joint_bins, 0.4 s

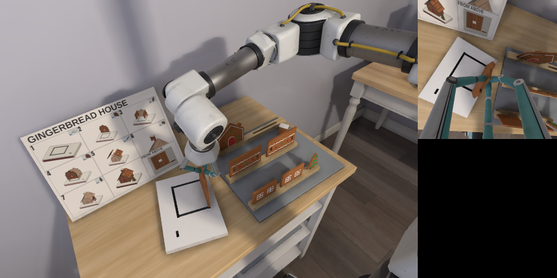R joints 89 11 -97 96 -113 92 22, 510 53 130, 33 -17 -93, -45 -90 1, 1, tips 0 -7 198, 2 6 198, -4 6 198. Torso joints 442. Base. Camera 124 320 691, 57 -45 -68, -68 -73 -9

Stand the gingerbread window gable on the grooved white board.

127 117 121 130 118 135 141 91 128 128 128 128 128 128 128 128 128 128 128 128 128
